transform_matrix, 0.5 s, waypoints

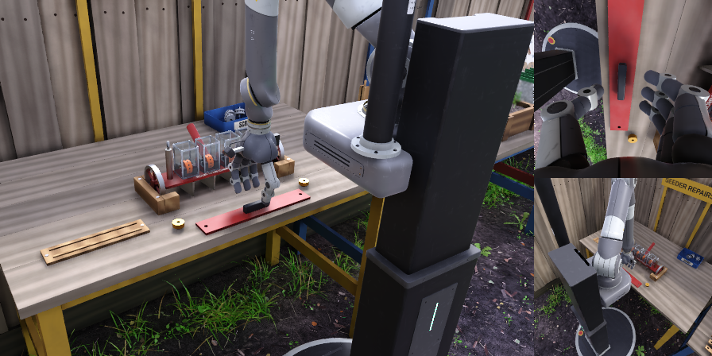R 342 163 68, 0 0 -100, 100 8 0, 65, tips 0 -45 176, 30 43 178, 0 43 178, -30 43 178. Base. Camera -634 756 719, 74 -48 -47, -52 -85 4
matrix: -0.080 0.997 0.005 0.342 0.997 0.080 0.002 0.163 0.001 0.005 -1.000 0.068; gripper: 0.065; thumb: 0.000 -0.045 0.176; index: 0.030 0.043 0.178; middle: 0.000 0.043 0.178; ring: -0.030 0.043 0.178
base: 0.000 0.000 0.000

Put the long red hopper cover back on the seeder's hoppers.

matrix: -0.077 0.997 0.003 0.340 0.997 0.077 0.003 0.163 0.003 0.003 -1.000 0.066; gripper: 0.066; thumb: 0.000 -0.046 0.176
